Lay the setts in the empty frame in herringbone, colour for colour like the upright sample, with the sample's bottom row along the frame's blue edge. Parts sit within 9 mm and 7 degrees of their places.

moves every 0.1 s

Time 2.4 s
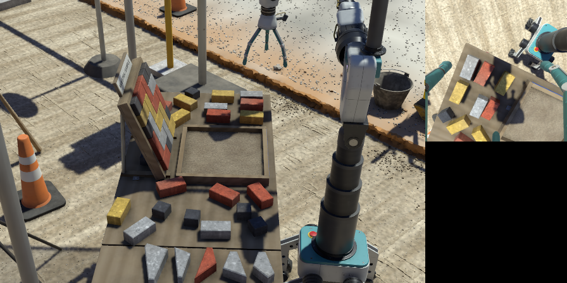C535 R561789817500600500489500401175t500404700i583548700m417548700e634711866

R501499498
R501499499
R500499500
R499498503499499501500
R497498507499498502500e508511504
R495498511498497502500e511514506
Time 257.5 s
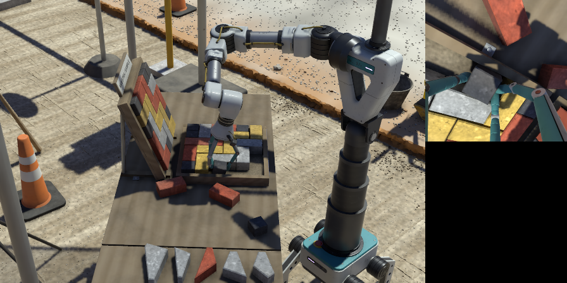C535 R506844703478597501403478503031t500444700i505501697m495501698e518753788

hold
hold
hold
Rt500489500i508505500m491505500
Rt500482499i508504499m492504499
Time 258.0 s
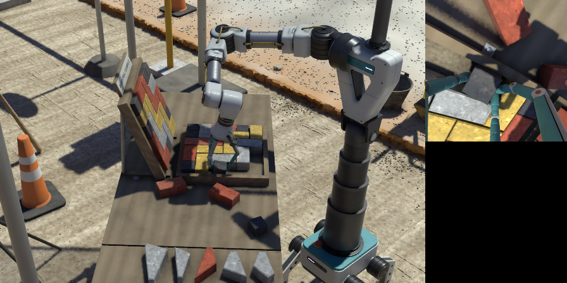C535 R506844703478597501403478503033t500442700i505501697m494501697e518753788

Rt500479498i507505498m493505498
Rt500493499i509506500m492506499
Rt500506501i504503502m497503502
Rt500510501i500501503m500501503
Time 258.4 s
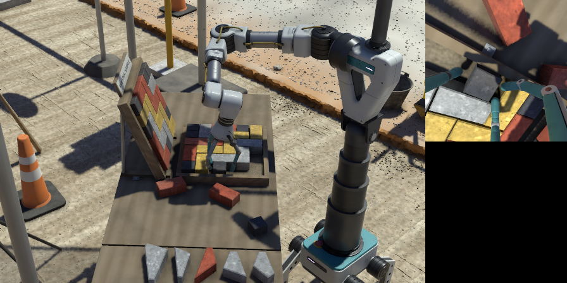C535 R506844703478598501403478503060t500427699i516508697m484508697e518753788

Rt500507501i497499502m504499503
Rm506498502
Rt500502500m503499501
Rt500501500m501500500
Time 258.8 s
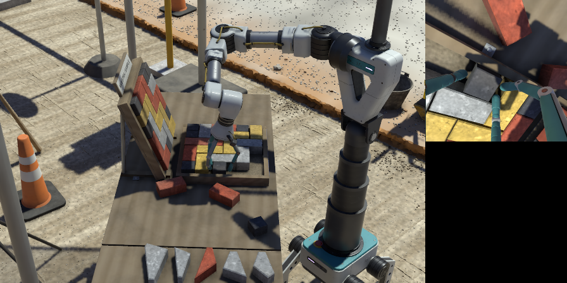C535 R506844703478598501403478503050t500435700i513507699m488507700e518753788

Rm498501500
Rm498501499
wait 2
R501495500
R499491500
R492490500500500501500
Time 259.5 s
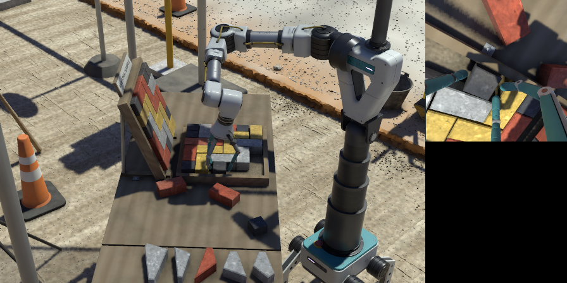C535 R506842703478598501403478503050t500435700i513507699m487507699e518753789

R485492500m500500501
R484495501i500500501
R488494500i500501501m499502501
R497484496500502500500t500503500
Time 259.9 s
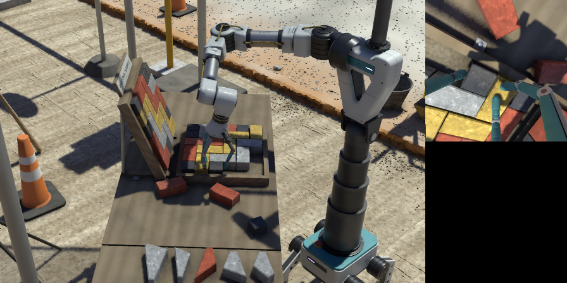C535 R501841703477597501403477503052t500434700i514508700m487508700e518752789

R505474489499505499500t500504500
R516474475498511498500t500504500m500499500
R524483462496517496500t500501500m500499500
R530493453496521496500t500498500
